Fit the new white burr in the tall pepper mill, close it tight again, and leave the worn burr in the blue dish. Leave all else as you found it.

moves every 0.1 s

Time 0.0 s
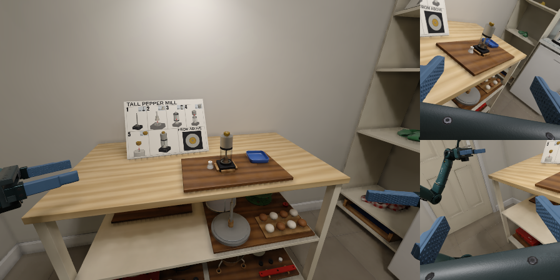C521 R570556309404507528528502596110e616596233 L421550339572506569569483430110e384601248 E498521

hold
R500499500 L500499500
R500494500e500494500 L500494500e500494500
R500488500e500488500 L500489500e500488500
R500484500e500483500 L500484500e500483499
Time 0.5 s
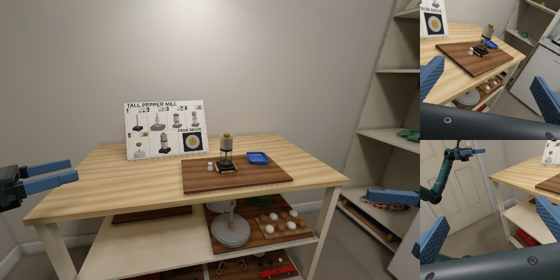C521 R572555306404507528529502596110e618595230 L424549337572506569569483429110e386600246 E498521

R500480500e500480500 L500480500e500480500
R500475500e501477501 L500475500e499477502
R500474500e502477502 L500474500e498476502
R500477500e501479501 L500477500e499478501
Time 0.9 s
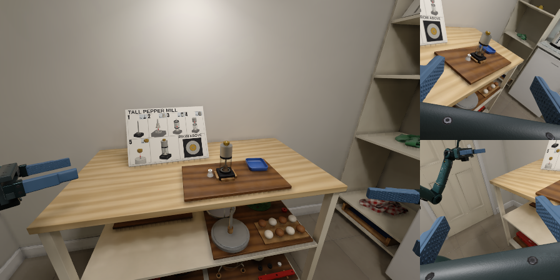C521 R572553306404507527527502596110e619594231 L423548334571507570570483430110e386599244 E498521

R500479500e500480500 L500479500e500480500
R500480500e500480500 L500480500e500480500
R500481500e500481500 L500481500e500481499
R500482500e499481499 L500482500e501481499
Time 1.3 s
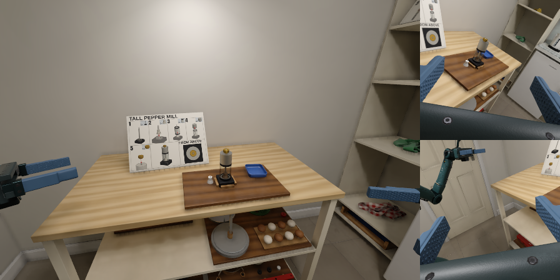C521 R570552307404507528528502596110e617593231 L422547337572507569569483430110e384598247 E498521

R500479500e500479500 L500479500e500479500
R500480500e500479500 L500480500e500480500
R500480500e500481500 L500481500e500480500
R500481500e500481500 L500481500e500481500
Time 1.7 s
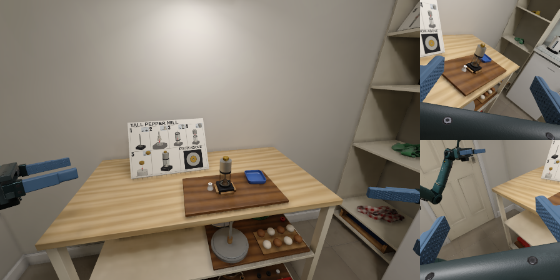C521 R570551307404507528528502596110e616592232 L421546337572507569569483430110e384597247 E498521

R500481500e500481500 L500480500e500480500
R500481500e499481500 L500481500e501481500
R500481500e499480500 L500481500e501480500
R500479500e500479500 L500479500e500479500
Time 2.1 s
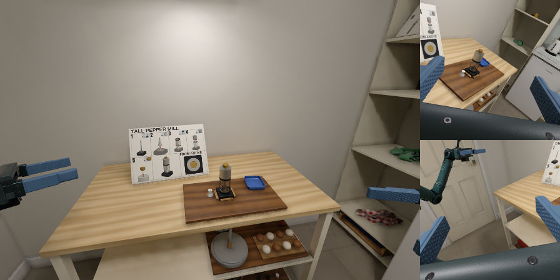C522 R573553307404507527527502596110e621594232 L425548335571507570570483431110e388598245 E498521

R500480500e500479500 L500479500e500479500
R500482500e499480499 L500482500e501481499
R500486500e498482497 L500486500e503483497
R500490500e498488498 L500490500e502489498
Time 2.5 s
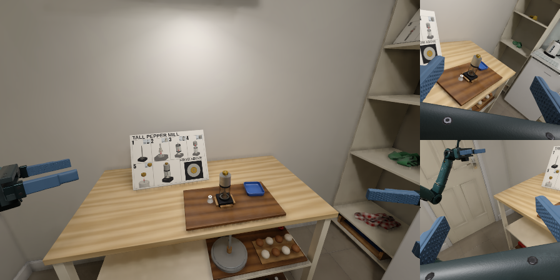C521 R573553308404507528528502596110e619593232 L425548338572507569569483430110e387598248 E498521

hold
hold
hold
hold
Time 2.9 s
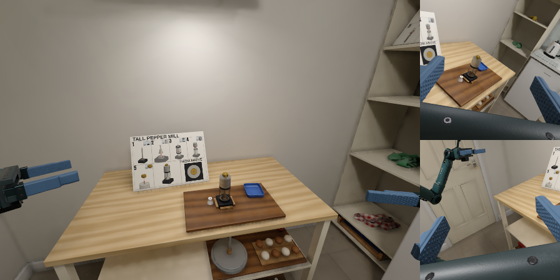C521 R572554304404507529529502596110e618594227 L424549335572507569569483429110e387599245 E498521

hold
hold
B501498501
B502496503
B504493505
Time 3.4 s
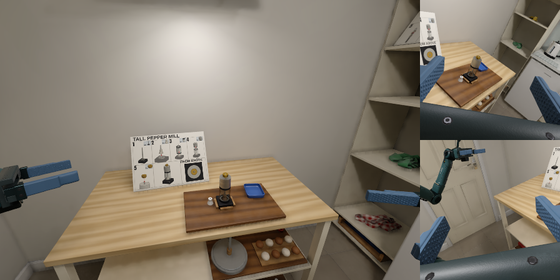C521 R573554305404507529529502596110e618594228 L425549335572506569569483429110e387599245 E498521

B506490506
B508486508
B510484510
B512481512
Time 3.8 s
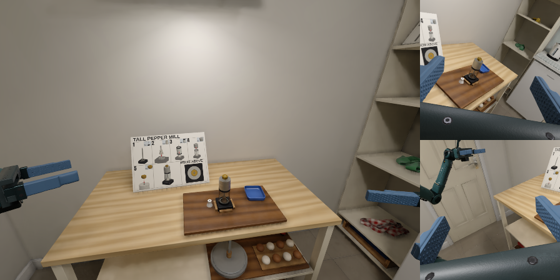C521 R573556307404507528528502596110e619596230 L425551336572506570569483430110e387601245 E498521

B513478513
B514476515
B515474516
B517472518
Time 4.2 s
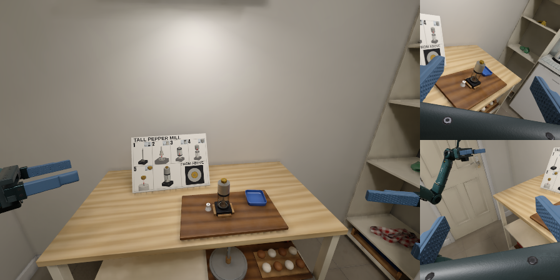C521 R572555308404507529529502596110e616595229 L424550338572506569569483429110e385600248 E498521

B518470519
B519468520
B520467521
B522465522
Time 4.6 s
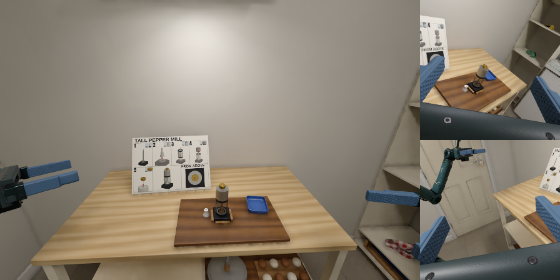C521 R573556306405507530530502595110e616596226 L426551338573506568568483429110e386601248 E498521

B522464523
B522463523
B523462524
B524462524
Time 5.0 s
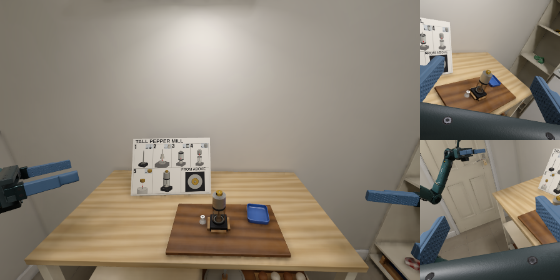C521 R573555308404507527527502596110e619595230 L425550336571506570570483431110e387600245 E498521

B523462524
B523462524
B523462524
B523463523
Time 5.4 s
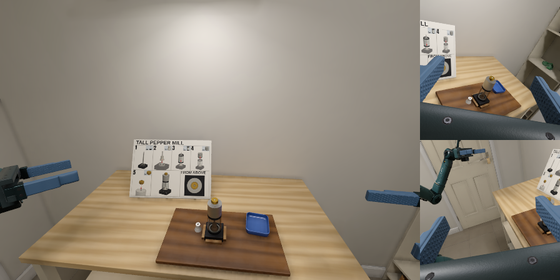C521 R574556309404507526527502596110e620596231 L426551336571506570570483431110e388601245 E498521

B523463523
B522464523
B520466522
B519467520
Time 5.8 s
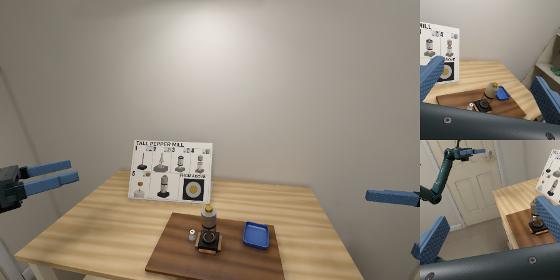C521 R574556309404507527527502596110e619596231 L425551337571507570570483431110e387601245 E498521

B519468520
B518470519
B517473517
B516475516
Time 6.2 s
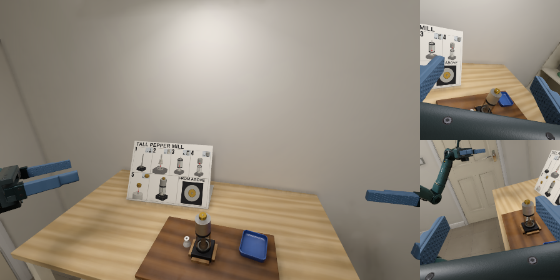C521 R575557306404507528528502596110e620597228 L427551335572507570570483430110e389602244 E498521

B514477515
B512479513
B511481511
B509484510
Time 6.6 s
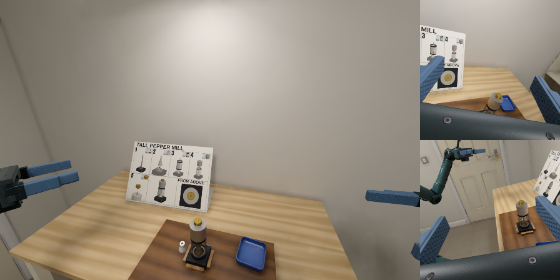C520 R570557308404507527527502596110e617597231 L422551335571507570570483431110e385602244 E498521

B507488508
B506491506
B504493504
hold
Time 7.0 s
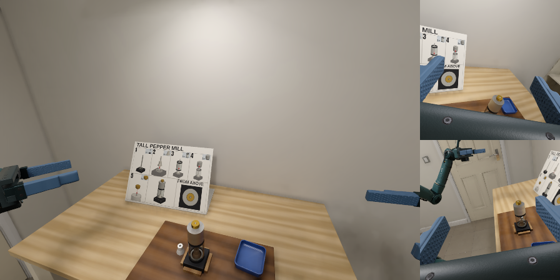C520 R572555307404507528528502596110e618595230 L424550336572507569569483430110e387600245 E498521

hold
hold
hold
hold
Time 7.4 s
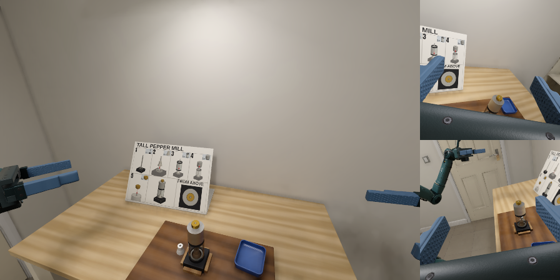C520 R572555307404507528528502596110e619595230 L424550336572507569569483430110e387600245 E498521

hold
hold
E500501
E503517
E508545
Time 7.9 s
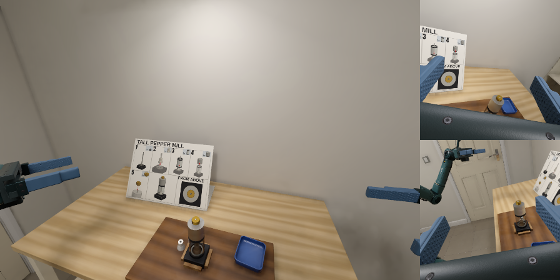C521 R572555306404507528528502596110e618595230 L424549336572506569569483430110e387600246 E498523

E514577
E517597
E518598
E514578
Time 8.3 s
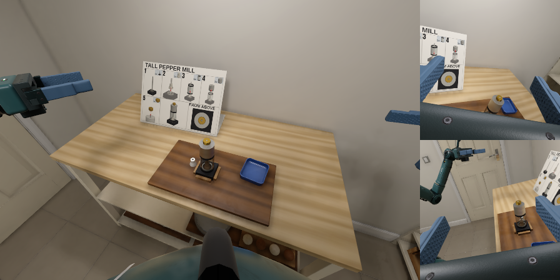C543 R580546301406507534535502594110e620586222 L434540341576507564564483425110e391591253 E502546

hold
hold
hold
hold
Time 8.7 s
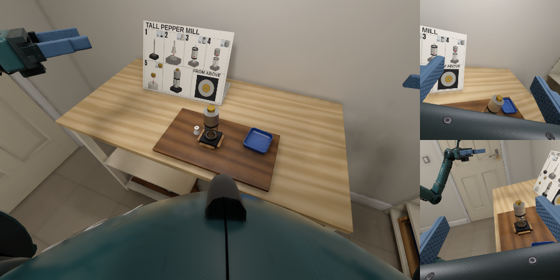C552 R580545307407507536536502593110e619585227 L435539349578506563563483424110e390590262 E504552

hold
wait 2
R496504502497499502500 L503506501499501502497
R490509506492498504495 L508515502499501505487
R482516511485496506500 L514527504498503510500
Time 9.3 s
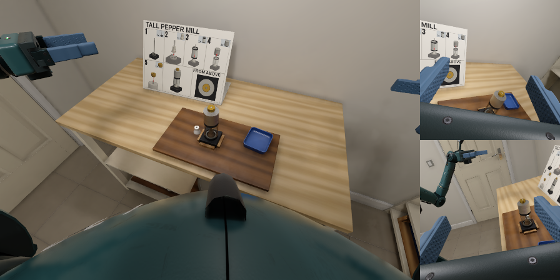C552 R578547308406506534535508593106e619584227 L437543350578510562563485424098e390590262 E504552

R475522515478494508494 L519538505497505514488
R469527519473494509500 L522546505496506516500
R466529521469494508495 L524551504496508516486
R465529522467494506500 L523551503496509515500
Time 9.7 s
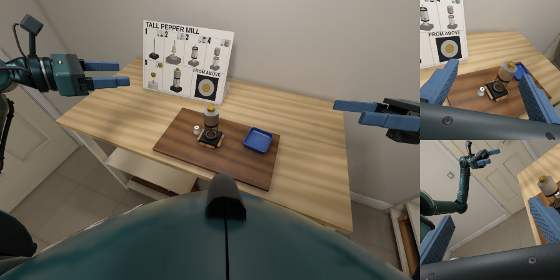C552 R563559317402506521521553582095e623580233 L448565352579534552556495417074e389588263 E504552

R464529523465494504494 L523552502496509515486e506502509
R463528523463495500500 L523552501497510514500
R463527523462497497495 L522551500497512512487
R462525523460499493500 L521551499496513511500
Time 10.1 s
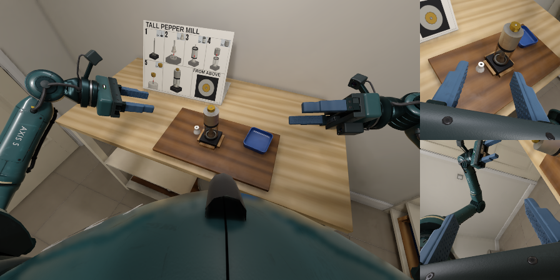C552 R546572327401515508517589541084e624577250 L458588353578552536542501409052e392590267 E504552

R463523523460501490494 L521550498496513511489
R467519521462504487500 L519547497497512509500
R469515519464506485496e486493541 L516542496497511507496
R471511518467509482500e485490539 L511530497498508505500
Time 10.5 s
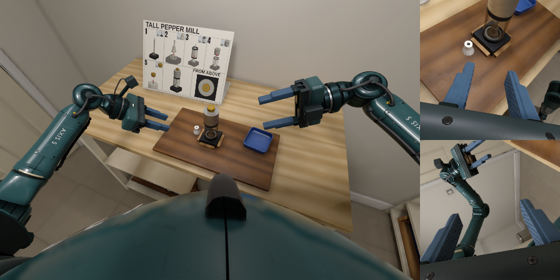C552 R531580336407537499537592486074e618574269 L466608352575563519524500403040e398592273 E504552

R474509516471511481496 L507518498499505503500
R478506515473513480500 L503508499
R480504514475515479496 L501503500500501500500
R482501513478517478500 L500500500
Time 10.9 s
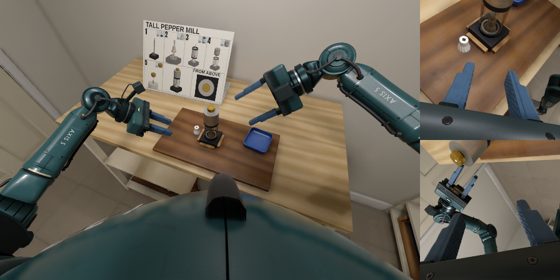C552 R521582343423563497554563444066e611567286 L467611352575564516521500402040e399592274 E504552

R484500511481518478496
R485498511483519478500
R485498511484520478496
R485498511486522478500
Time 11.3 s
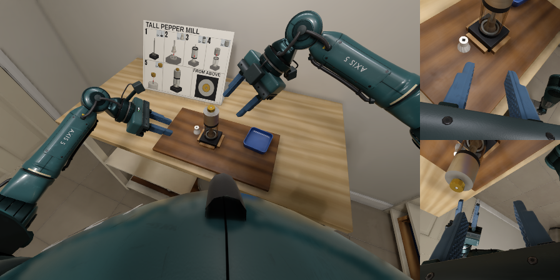C552 R514581348447585498548527417058e600555299 L467611352575564516521500402040e399592274 E504552

R486497511489523478497
R486496511491524478500
R486496511492524478496
R487498511494524479500
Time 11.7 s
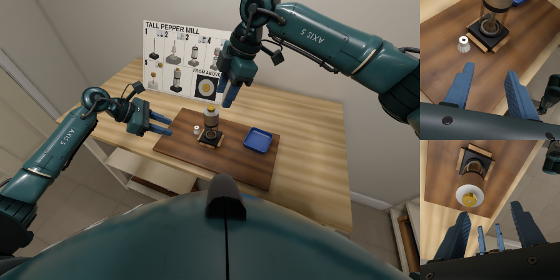C552 R508580353477597499519503402051e583544310 L467611352575564516521500402040e399592274 E504552

R487501511496524480496
R487512513498520483500
R489523514500514488500
R493523511500508494500
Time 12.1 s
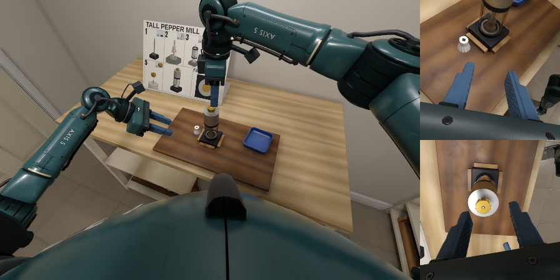C552 R503586358500600500492500400047e565539314 L467611352575564516521500402040e400592274 E504552

R496517506
R499508502
R500503500
hold
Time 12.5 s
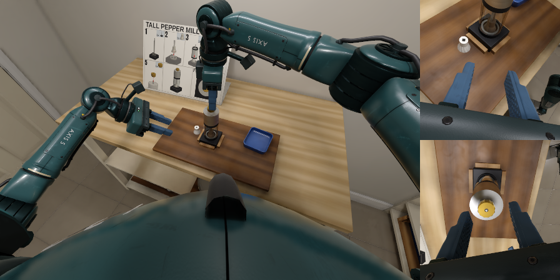C552 R502590359500600500491500400047e562541314 L467611351575564516521500402040e399592274 E504552

R500500500
R499500501500500500496
R498504502
R497509503500500500495
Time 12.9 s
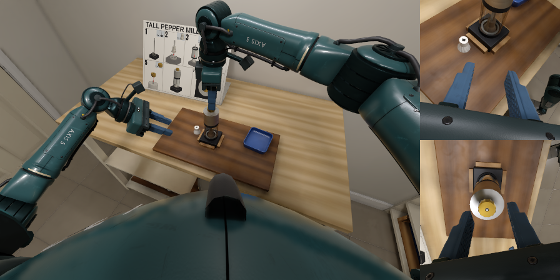C552 R502591360500600500491500400039e561541314 L467611351575564516521500402040e399592274 E504552

R497514504
R497516504500500500497
R498514502
R499511500
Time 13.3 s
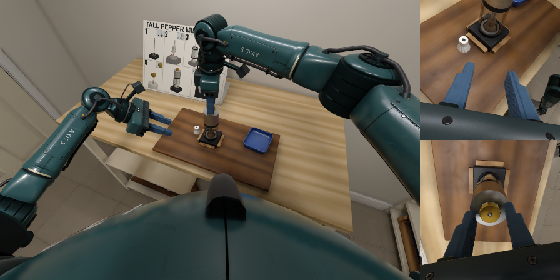C552 R501597361500600499491499400036e559544314 L467611351575564516521500402040e399592274 E504552

R500506500
hold
hold
R500500500501500500464
hold
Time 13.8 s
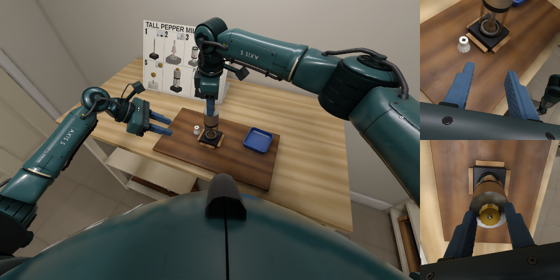C552 R501598361500600500491500400036e559545314 L467611351575564516521500402040e399592274 E504552

R501500500500500500500
hold
hold
hold
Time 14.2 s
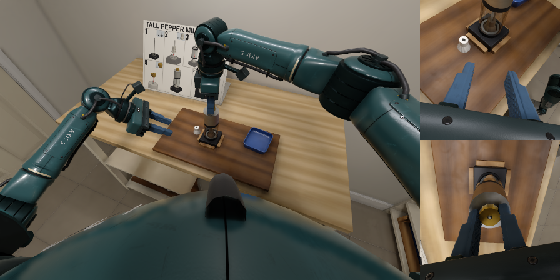C552 R501598361500600500491500400024e560545314 L467611351575564516521500402040e399592274 E504552

R500500500500488500500
R500500500500466500500
R500500500500451501500
R500500500500446501500
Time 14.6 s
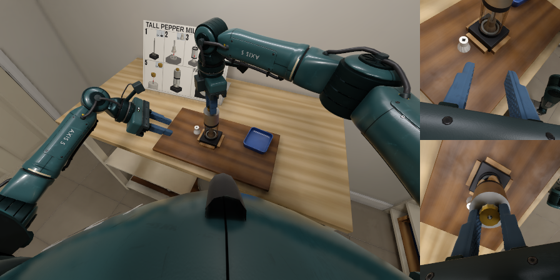C552 R501598361500600500544500410024e560544314 L467611352575564516521500402040e399592274 E504552

R500500500500445501500
R500500500500445501500
R499500500500446501500
R499500500500446501500
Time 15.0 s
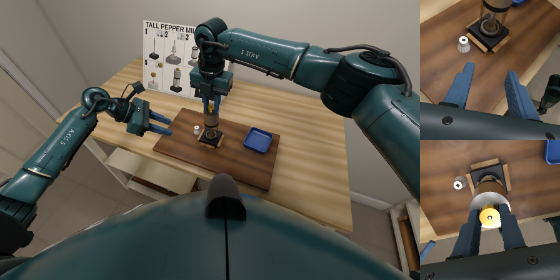C552 R501598361500600500596500472024e559544314 L467611351575564516521500402040e399592274 E504552

R499500500500446501500
R500500500500446501500
R500500500500446501500
R500500500499446501500
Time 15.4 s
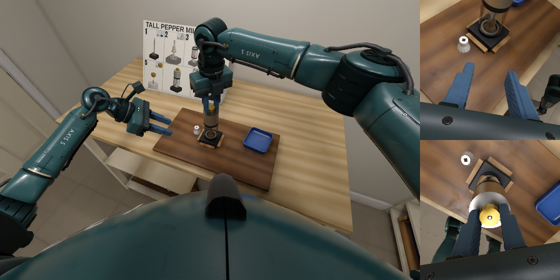C552 R501598361501600501585499552024e560543314 L467611351575564516521500402040e399592274 E504552

R500500500499446501500
R499500500499446501500
R499500500499445501500
R499500500499446501500
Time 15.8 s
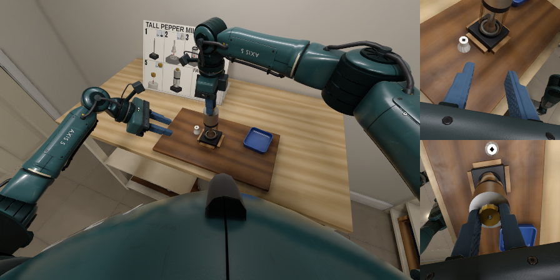C552 R501598361501600501519499598024e559542314 L467611351575564516521500402040e399592274 E504552

R500500499499446501500
R500500499499446501500
R500500500499446501500
R500500500499446501500
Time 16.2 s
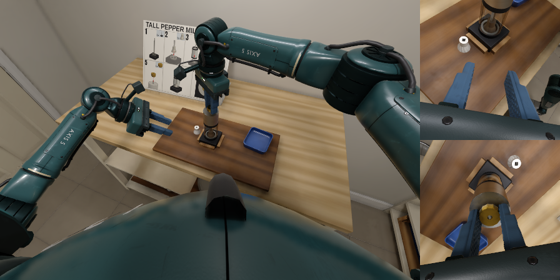C552 R501598361500600501440499580024e560542314 L467611351575564516521500402040e399592274 E504552

R500500499499446501500
R500500500499446501500
R500500500500446501500
R500500500500445501500
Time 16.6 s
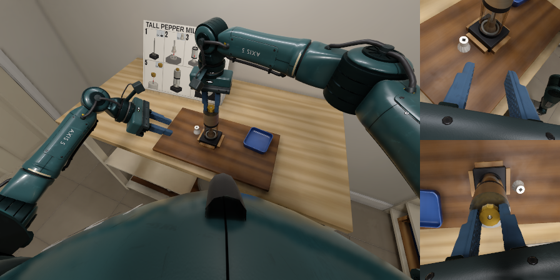C552 R501598361500600500401500510024e560542314 L467611351575564516521500402040e399592274 E504552

R500500500500445501500
R499500500500446501500
R500500500500458501515
R500500500500481501511
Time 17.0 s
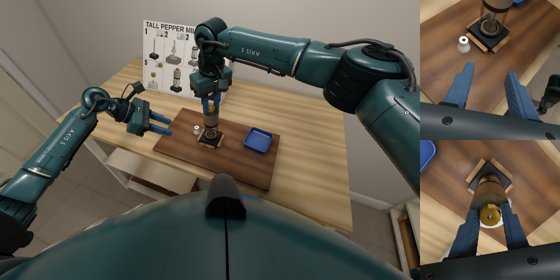C552 R501598361500600500415500448028e559541314 L467611351575564516521500402040e399592274 E504552

hold
R500500500499500500500
hold
R499500499500500500500
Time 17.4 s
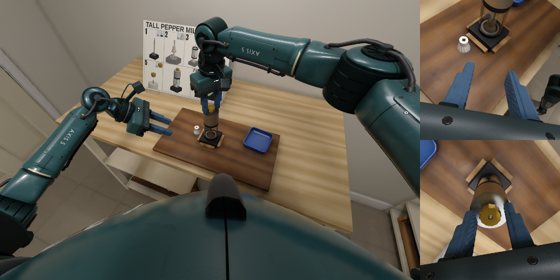C552 R501598361500600499417500444035e559541314 L467611351575564516521500402040e399592274 E504552

R500500500
hold
hold
R500500500500523500500
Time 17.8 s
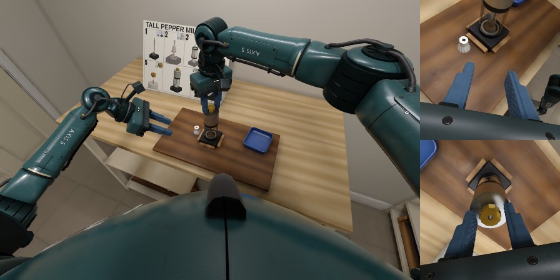C552 R501598361500600500414500449035e559541314 L467611351575564516521500402040e399592274 E504552

R500500500500546499500
R500500500500553499500
R500500500500554499500
R500500500500554499500
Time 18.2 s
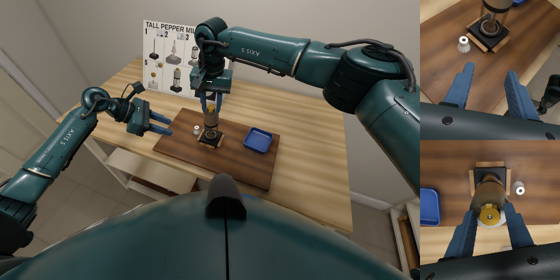C552 R501598361500600500404500527035e559541314 L467611351575564516521500402040e399592274 E504552

R500500500500554500500
R500500500500555500500
R500500500500555499500
R499500499500554499500
